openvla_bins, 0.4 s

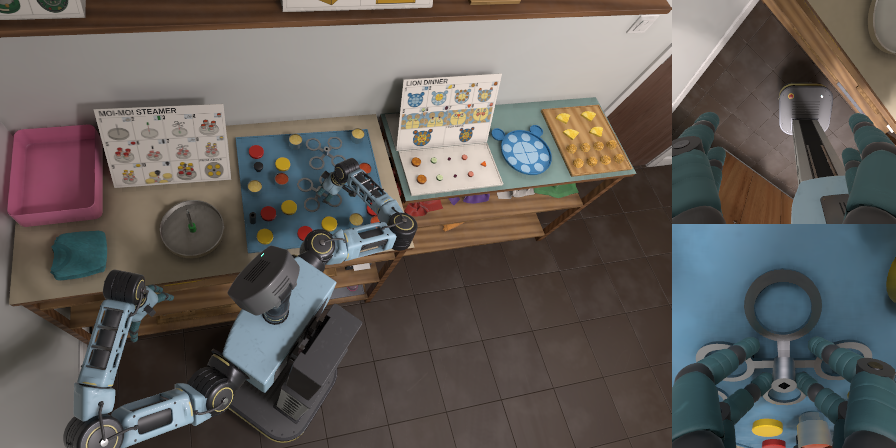R -44 -123 1815, -38 29 88, -45 77 -44, 42, tips 19 -29 131, 19 29 131, -19 17 129, -19 -18 129. L -490 231 1224, -14 43 89, 54 -72 43, 112, tips 19 66 131, 19 -66 131, -19 -66 131, -19 66 131. Base. Camera 1607, 14 -43 -89

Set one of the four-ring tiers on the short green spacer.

123 116 96 128 125 122 97 128 128 128 128 128 128 128 128 128 128 128 128 128 128 128 128 128 128 255 128 128 128 128 128 128 128 128 128 128 128 128 128 128 128
